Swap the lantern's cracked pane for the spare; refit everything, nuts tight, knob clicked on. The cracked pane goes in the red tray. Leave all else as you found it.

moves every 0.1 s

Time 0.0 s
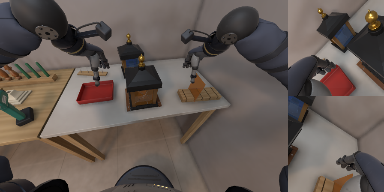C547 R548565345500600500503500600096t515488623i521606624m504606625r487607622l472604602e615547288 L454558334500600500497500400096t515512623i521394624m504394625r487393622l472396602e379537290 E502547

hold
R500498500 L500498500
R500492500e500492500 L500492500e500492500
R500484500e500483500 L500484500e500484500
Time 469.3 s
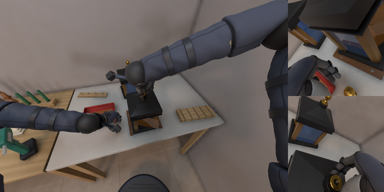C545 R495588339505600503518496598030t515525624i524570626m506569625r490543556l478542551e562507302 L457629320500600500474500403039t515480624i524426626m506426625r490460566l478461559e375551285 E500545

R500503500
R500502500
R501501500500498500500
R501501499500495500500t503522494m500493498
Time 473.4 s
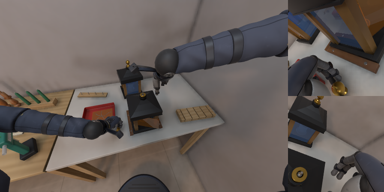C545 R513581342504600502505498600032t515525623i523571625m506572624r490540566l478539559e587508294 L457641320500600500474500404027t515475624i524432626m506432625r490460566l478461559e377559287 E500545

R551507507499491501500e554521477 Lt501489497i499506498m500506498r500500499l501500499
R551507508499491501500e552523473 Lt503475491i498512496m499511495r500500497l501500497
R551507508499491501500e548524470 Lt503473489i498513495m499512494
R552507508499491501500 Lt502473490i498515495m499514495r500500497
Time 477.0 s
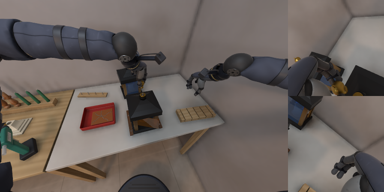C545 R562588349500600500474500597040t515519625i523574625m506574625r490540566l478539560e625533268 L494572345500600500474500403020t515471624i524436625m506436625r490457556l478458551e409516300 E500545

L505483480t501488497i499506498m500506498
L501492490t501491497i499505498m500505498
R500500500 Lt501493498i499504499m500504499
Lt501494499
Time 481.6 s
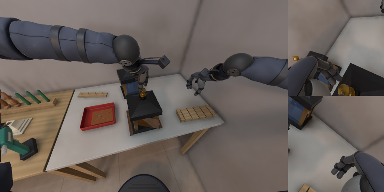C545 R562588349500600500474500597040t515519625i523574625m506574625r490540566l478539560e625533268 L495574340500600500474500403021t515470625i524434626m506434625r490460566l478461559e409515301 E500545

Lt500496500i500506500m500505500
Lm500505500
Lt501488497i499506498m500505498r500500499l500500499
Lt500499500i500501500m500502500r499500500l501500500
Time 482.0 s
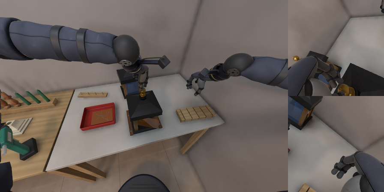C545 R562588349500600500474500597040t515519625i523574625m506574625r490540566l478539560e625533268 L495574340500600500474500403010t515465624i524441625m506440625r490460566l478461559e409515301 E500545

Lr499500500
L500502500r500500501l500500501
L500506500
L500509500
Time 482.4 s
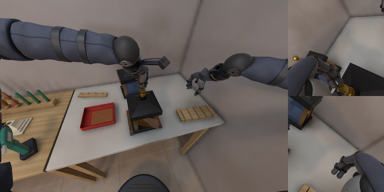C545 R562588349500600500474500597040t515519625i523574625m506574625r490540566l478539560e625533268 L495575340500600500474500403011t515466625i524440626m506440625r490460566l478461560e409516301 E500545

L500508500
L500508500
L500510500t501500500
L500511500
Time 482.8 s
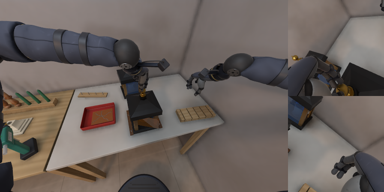C545 R563588349500600500474500597040t515519625i523574625m506574625r490540566l478539560e625533268 L495576340500600501474501403012t514467624i524440626m506439626r490460567l478461560e409517302 E500545

hold
Lm500502499
Li500500499
Li499500499m500503499
Lt502500501
Lt502500500i500501500
L500508501t502494498i500504499m500504498r500500498l501500498
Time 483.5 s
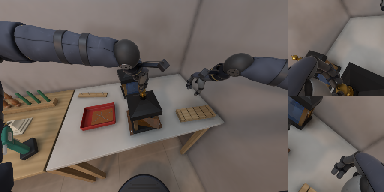C545 R563588349500600500474500597040t515519625i523574625m506574625r490540566l478539560e626533268 L495576340500600501474501403012t514466624i524440625m506438626r490460566l478461560e409517302 E500545

L500504501t501494498r500500497
L500500501l501500497e500497498
L500497501t501495499r500499498e500495497
L500496500t501497499i499500500m500502499
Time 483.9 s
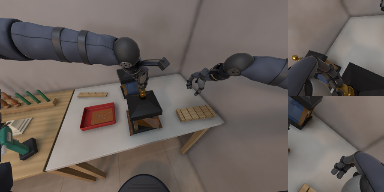C545 R562588349500600500474500597040t515519625i523574625m506574625r490540566l478539560e625533268 L495575340500600500474500403007t515464623i524443624m506441624r490460564l479461557e409515301 E500545

L500497500t500505501i500493501m500495501r500500501l500500501
L500498500t500513501i500487501m500489501r500500502l500500502
Lt500515502i501486501m500487501
Lt500511501r500500502l500500502
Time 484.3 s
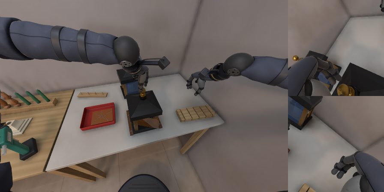C545 R562588349500600500474500597040t515519625i523574625m506574625r490540566l478539560e625533268 L495574340500600500474500403027t515473624i524432625m507431625r490459565l479461558e409515300 E500545

Li500496500m500496500
hold
hold
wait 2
L500505500
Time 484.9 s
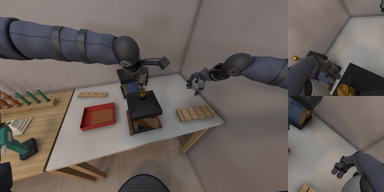C545 R562588349500600500474500597040t515519625i523574625m506574625r490540566l478539560e625533268 L495575340500600500474500403036t515479625i524428625m507427625r490460566l479461560e409515300 E500545

L500510499
L499513499
L499512499
L499508500
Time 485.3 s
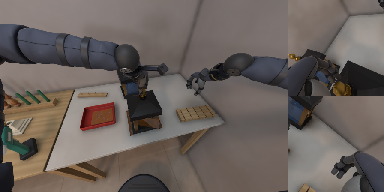C545 R562588349500600500474500597040t515519625i523574625m506574625r490540566l478539560e625533268 L495579340500600500474500403036t515479625i524428625m507427625r490460566l479461560e409517302 E500545

hold
hold
Lt500494500i500504500m500504500
Lt500493500i500505500
Li500505500m500505500
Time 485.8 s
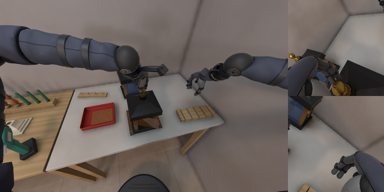C545 R562588349500600500474500597040t515519625i523574625m506574625r490540566l478539560e625533268 L495580340500600500474500403029t515475625i524431625m507430625r490460566l479461560e409517302 E500545

Lt500496500i500505500m500505500
Lt500494498i500502499m500501499
Lt502481494i499507497m499506497r500500498l500500498
Lt502478492i499509497m499507497r500500497l501500497
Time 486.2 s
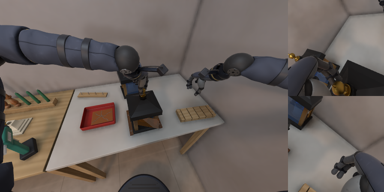C545 R562588349500600500474500597040t515519625i523574625m506574625r490540566l478539560e625533268 L495580340500600500474500403022t515471624i524435625m506434624r490460566l479461559e409517302 E500545

Lt503472489i498512496m499511496
Lt505463483i498518494m500515494r500500497l501499497
Lr500500497
Li497518494l500500498
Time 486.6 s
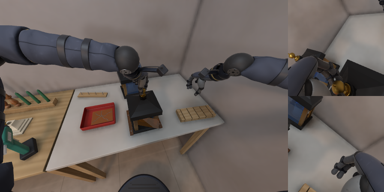C545 R563588349500600500474500597040t515519625i523574625m506574625r490540566l478539560e626533268 L495580340500600500474500403018t515470624i524436624m506436624r490460561l479460555e409517302 E500545

L501499501t503470488i497515496m499511496r500500497l500500498
L501497501t502476491i498511497m499508497l500500498
L501495501t502482494i499508498m500505498r500499497l500499498
Lt502487496i499506498m501503499r500499497l500499498
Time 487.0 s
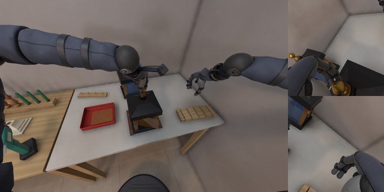C545 R562588349500600500474500597040t515519625i523574625m506574625r490540566l478539560e625533268 L495580339500600499474499403020t515470624i524435625m506436624r490459558l479460553e409517302 E500545

Lt501490498i499504499m501501500
Lt500493498i499503499m501500500r499499498l500499499
Lt500494499i500502500
L501496501t500494499m500499500r499499500
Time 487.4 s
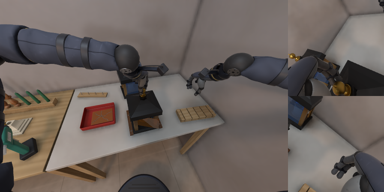C545 R562588349500600500474500597040t515519625i523574625m506574625r490540566l478539560e625533268 L495579340500600500474500403022t514472625i524435625m507435625r490458556l478459551e409517302 E500545

L500491500t501492498i500503499m499501499r500499501l500500501
L500488500t501490498r500499500
Li499504499m500503500
L500502500t500503501i500499501m500500502r500502505l501502504
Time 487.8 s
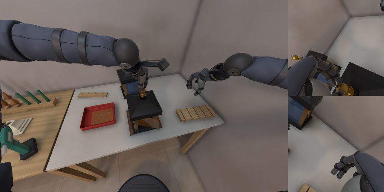C545 R562588349500600500474500597040t515519625i523574625m506574625r490540566l478539560e625533268 L495575340500600500474500403013t515465623i523438625m506436624r490457557l478459552e409516301 E500545

L500508500t500507501m500500501r500502505
L500509500t500508501l500501503
L500510500t500506501r500500502l500500502
L500508500t500506500i500496499m500496500r500500502
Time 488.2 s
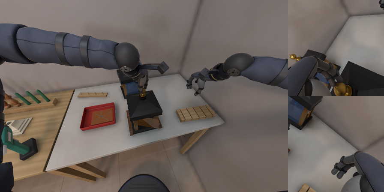C545 R562588349500600500474500597040t515519625i523574625m506574625r490540566l478539560e625533268 L495578340500600500474500403024t515475625i524435626m506435625r490459562l478460557e409517302 E500545

L500506500t500507500i500493499m500493500r500500502l501500502
Lt500504500r500500502
Lt501500500i500497501r500500502l500500502
Lt500498500m501500500r500500502
Lm500501500
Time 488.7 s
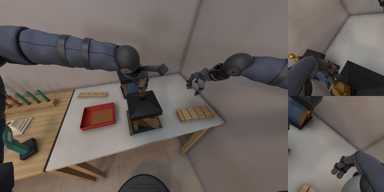C545 R562588349500600500474500597040t515519625i523574625m506574625r490540566l478539560e625533268 L495579340500600500474500403034t515478625i524429626m507429625r490459565l478460559e409518302 E500545

Lt500499500i500501500
hold
hold
L499494499
L499489499e500493496
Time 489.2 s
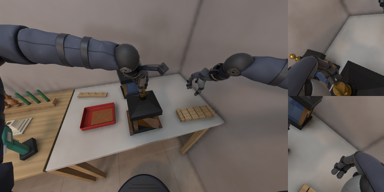C545 R562588349500600500474500597040t515519625i523574625m506574625r490540566l478539560e625533268 L495578340500600500474500403032t515477625i524430626m506430625r490459566l478460559e409517302 E500545

L500486500e500491495
L501487500
L500492499
L500497500
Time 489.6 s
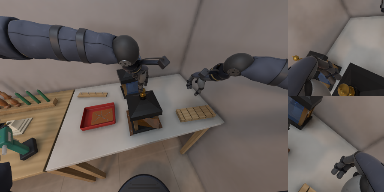C545 R562588349500600500474500597040t515519625i523574625m506574625r490540566l478539560e625533268 L495574340500600500474500403032t515477625i524430626m506430625r490459566l478460559e409515300 E500545

hold
Lt500495500i500505500m500504500
Lt500489500i500506500m500510500
Lt500494500i500506500m500507501
Lt500495500i500506500m500505500
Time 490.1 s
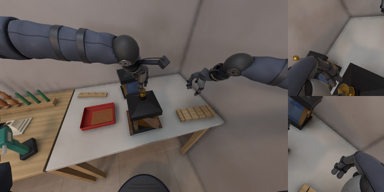C545 R562588349500600500474500597040t515519625i523574625m506574625r490540566l478539560e625533268 L495574340500600500474500403018t515469625i524435626m506437625r490459566l478460559e409515300 E500545

Lt500495498i500505499m500502499
Lt502479493i498511497m500510496r500500498l501500498
Lt500495499i500504499m500503499r500501500l501501500
L500503500t501486495i499508497m500507497r500500498l501500499
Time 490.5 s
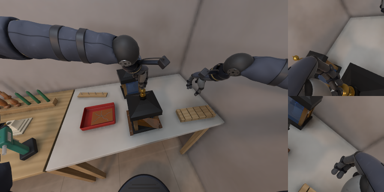C545 R562588349500600500474500597040t515519625i523574625m506574625r490540566l478539560e625533268 L495574340500600500474500403000t516459622i523445624m506444623r490460565l479461558e409515300 E500545

L500507501t503478489i499510495m499509495r500500497l500500497
L500508501t499508503i501495502m500496502r500500501l500500501
L500508502t499512504
L500510503t499514504i501489504r500500502l500500502
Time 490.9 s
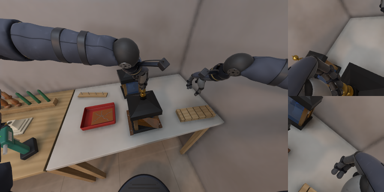C545 R563588349500600500474500597040t515519625i523574625m506574625r490540566l478539560e625533269 L495575340500600501474501403000t515463624i522449622m506445623r490460565l479461559e409516301 E500545

L499512502t500506502i502487505m501495503r500500501l500500501
L499513502t501500500i502484506m501493504
L499515502t501497499i503482506m501492504
Li503480506m501492504
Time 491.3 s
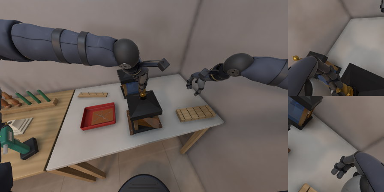C544 R563588349500600500474500597040t515519625i523574625m506574625r490540566l478539560e625533269 L495575340501600501474502403006t515468625i522450622m506445623r490460566l478461560e409516302 E500545

Li503478506m501491504
L499516503i504476506m501490504
Li504474506m501489505
Li504473506m501489505
Li505472506m501489505
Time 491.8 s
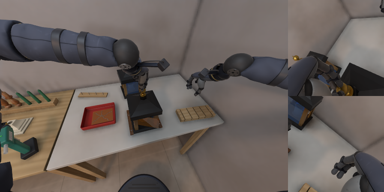C544 R563588349500600500474499597040t515519625i523574625m506574625r490540566l478539560e626533269 L495575340501600502474502403012t515466624i524435627m506443623r490460566l478461560e409516302 E500545

Li502491501m501488506
L498509500i498512498m501484509
L498504500t500498500i497517498m501482510
L499501501t500493498i497515497m500492505
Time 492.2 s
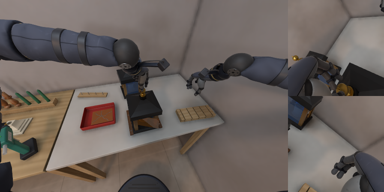C545 R562588349500600500474500597040t515519625i523574625m506574625r490540566l478539560e625533269 L495575340500600501474501403012t515466624i524434627m506444623r490460566l478461560e409516302 E500545

L499499502499500500500t500493498m500495503r500500499l501500499
L500500501t500499499i500500499m500496500
Lt500510501i501491500m500493499
L500499499t500516502i501487501m500490500r500500501l500500501
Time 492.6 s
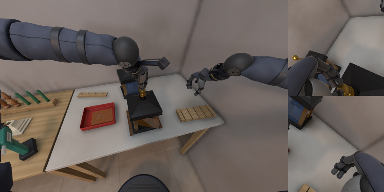C545 R562588349500600500474500597040t515519625i523574625m506574625r490540566l478539560e625533268 L495575340500600500474500403012t515465623i524438625m506436625r490460565l479461559e409515300 E500545

Lt500514501i500489500m500491500
hold
Li500498500
L500500500
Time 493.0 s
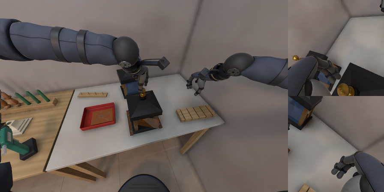C545 R562588349500600500474500597040t515519625i523574625m506574625r490540566l478539560e625533268 L495575340500600500474500403036t515478624i524428625m506428625r490460566l479461560e409516300 E500545

hold
hold
L500510500
L500518500t500496500i500504500m500504500e500504503
L500515500t500495500i500505500m500505500
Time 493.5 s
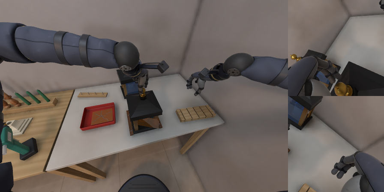C545 R562588349500600500474500597040t515519625i523574625m506574625r490540566l478539560e625533268 L495578340500600500474500403035t515478624i524428625m506428625r490460566l479461560e409517301 E500545

L500505500i500505500m500505500
Lt500496500i500505500m500505500
Lt499500500i500501500m500501500
Lt501488497i499506498m500505498r500500499l500500499
